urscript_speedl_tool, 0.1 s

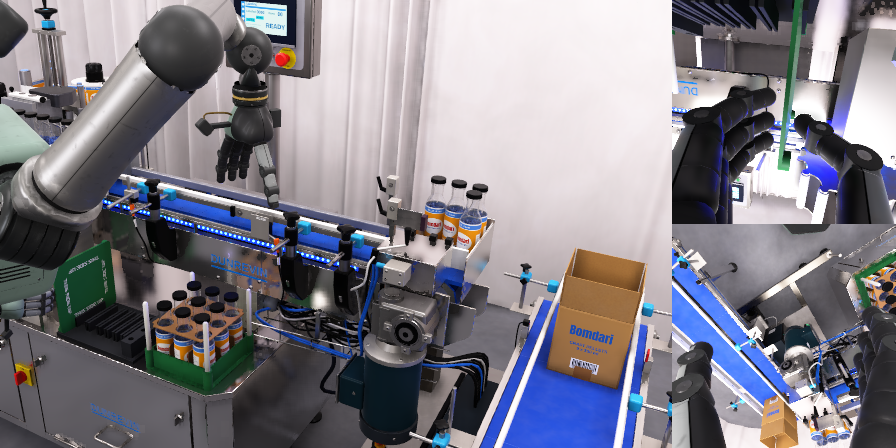R -135 417 1101, 0 100 0, -59 0 81, 126, tips 0 -75 145, 23 74 147, 0 74 147, -23 74 147. L -796 987 1643, 55 22 81, -83 3 55, 16, tips 0 18 144, 23 -16 146, 0 -16 147, -23 -16 147. Base. Camera 1146, 2 40 91, 100 -4 0

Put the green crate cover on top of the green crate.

speedl(in_tool([0.000, 0.000, 0.000, 0.00, 0.00, 0.00]), a=5) # right
rq_move(0) # right
set_thumb([0.000, 0.000, 0.000]) # right
set_index([0.000, 0.000, 0.000]) # right
set_middle([0.000, 0.000, 0.000]) # right
set_ring([0.000, 0.000, 0.000]) # right
speedl(in_tool([-0.003, -0.002, 0.031, 0.00, 0.00, 0.00]), a=5) # left
rq_move(222) # left
set_thumb([0.000, 0.000, 0.000]) # left
set_index([0.000, 0.000, 0.000]) # left
set_middle([0.000, 0.000, 0.000]) # left
set_ring([0.000, 0.000, 0.000]) # left
set_base([0.000, 0.000, 0.00])
